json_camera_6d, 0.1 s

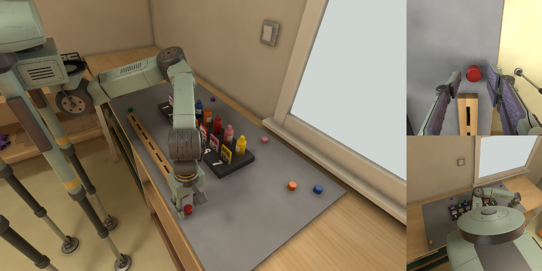R -47 210 621, -2 77 64, -84 33 -43, 45. Base. Camera 606, 2 -77 -64
{"arm": {"position": [-0.047, 0.210, 0.621], "rotation": [0.543, 0.546, -0.638, -0.839, 0.333, -0.430], "gripper": 0.045}, "base": [0.000, 0.000, 0.000]}

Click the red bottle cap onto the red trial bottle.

{"arm": {"position": [-0.047, 0.220, 0.628], "rotation": [0.543, 0.546, -0.638, -0.839, 0.334, -0.429], "gripper": 0.017}, "base": [0.000, 0.000, 0.000]}
